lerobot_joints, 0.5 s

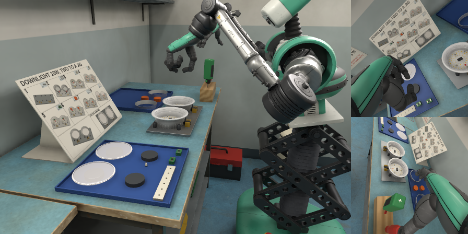R joints 70 68 -14 111 107 -99 -15, 436 -281 1066, 0 1 -100, 53 85 1, 96, tips 15 -37 106, 21 129 107, 4 131 108, -13 131 104, -31 124 84. L joints 63 75 -12 120 79 -98 33, 469 335 1049, -1 -2 -100, -100 0 1, 5, tips 17 -33 106, 18 -61 108, 7 -43 74, -10 -40 66, -21 -39 60. Torso joints 159. Base. Camera 279 1169 1229, 22 -91 -36, -97 -24 0
{"right_j1.pos": 69.7, "right_j2.pos": 68.3, "right_j3.pos": -14.1, "right_j4.pos": 111.0, "right_j5.pos": 107.3, "right_j6.pos": -99.4, "right_j7.pos": -15.5, "right_grip.pos": 100, "right_thumb_x.pos": 15.2, "right_thumb_y.pos": -36.6, "right_thumb_z.pos": 106.3, "right_index_x.pos": 20.8, "right_index_y.pos": 129.4, "right_index_z.pos": 107.0, "right_middle_x.pos": 3.7, "right_middle_y.pos": 130.5, "right_middle_z.pos": 108.4, "right_ring_x.pos": -12.8, "right_ring_y.pos": 130.6, "right_ring_z.pos": 104.2, "right_little_x.pos": -30.5, "right_little_y.pos": 124.3, "right_little_z.pos": 84.3, "left_j1.pos": 63.1, "left_j2.pos": 75.0, "left_j3.pos": -11.6, "left_j4.pos": 119.6, "left_j5.pos": 78.7, "left_j6.pos": -98.4, "left_j7.pos": 32.6, "left_grip.pos": 5, "left_thumb_x.pos": 17.4, "left_thumb_y.pos": -32.7, "left_thumb_z.pos": 106.4, "left_index_x.pos": 17.9, "left_index_y.pos": -61.3, "left_index_z.pos": 108.2, "left_middle_x.pos": 6.6, "left_middle_y.pos": -43.1, "left_middle_z.pos": 73.9, "left_ring_x.pos": -9.7, "left_ring_y.pos": -40.3, "left_ring_z.pos": 65.7, "left_little_x.pos": -21.1, "left_little_y.pos": -38.7, "left_little_z.pos": 59.5, "t1.pos": 159.4, "forward.pos": 0.0, "left.pos": 0.0, "turn_left.pos": 0.0}

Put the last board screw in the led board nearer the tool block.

{"right_j1.pos": 70.0, "right_j2.pos": 68.0, "right_j3.pos": -14.4, "right_j4.pos": 110.9, "right_j5.pos": 107.1, "right_j6.pos": -99.5, "right_j7.pos": -15.3, "right_grip.pos": 100, "right_thumb_x.pos": 15.2, "right_thumb_y.pos": -36.3, "right_thumb_z.pos": 106.7, "right_index_x.pos": 21.6, "right_index_y.pos": 129.4, "right_index_z.pos": 107.7, "right_middle_x.pos": 3.9, "right_middle_y.pos": 129.7, "right_middle_z.pos": 108.1, "right_ring_x.pos": -12.8, "right_ring_y.pos": 130.3, "right_ring_z.pos": 104.4, "right_little_x.pos": -30.6, "right_little_y.pos": 124.7, "right_little_z.pos": 83.9, "left_j1.pos": 47.8, "left_j2.pos": 99.5, "left_j3.pos": -19.8, "left_j4.pos": 112.5, "left_j5.pos": 99.2, "left_j6.pos": -63.8, "left_j7.pos": 19.1, "left_grip.pos": 7, "left_thumb_x.pos": 17.4, "left_thumb_y.pos": -30.9, "left_thumb_z.pos": 106.4, "left_index_x.pos": 17.9, "left_index_y.pos": -63.1, "left_index_z.pos": 108.2, "left_middle_x.pos": 6.6, "left_middle_y.pos": -43.2, "left_middle_z.pos": 74.1, "left_ring_x.pos": -9.8, "left_ring_y.pos": -40.2, "left_ring_z.pos": 65.7, "left_little_x.pos": -20.8, "left_little_y.pos": -38.7, "left_little_z.pos": 59.6, "t1.pos": 159.5, "forward.pos": 0.0, "left.pos": 0.0, "turn_left.pos": 0.0}
